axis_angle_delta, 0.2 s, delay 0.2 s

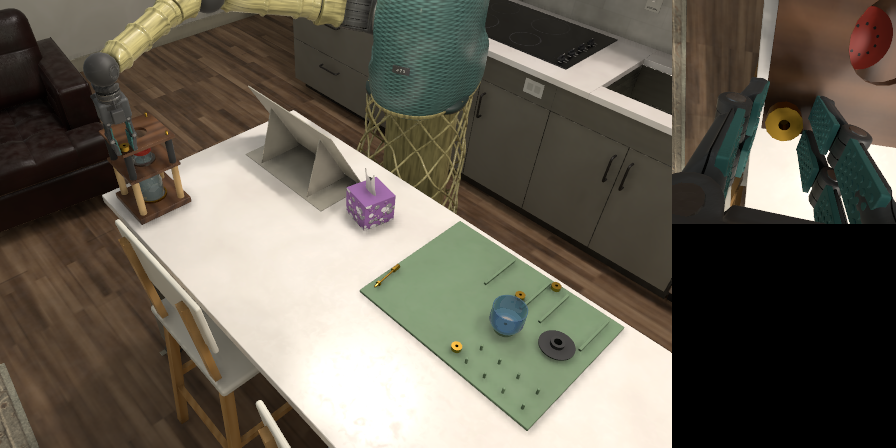R 910 -582 290, -1 1 -100, -85 53 1, 35. Base. Camera 1917 542 1250, -67 -30 -67, -42 91 1

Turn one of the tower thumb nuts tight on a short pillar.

position: 0.0 0.0 -0.1; rotation: 0.00 0.00 1.00 48.0
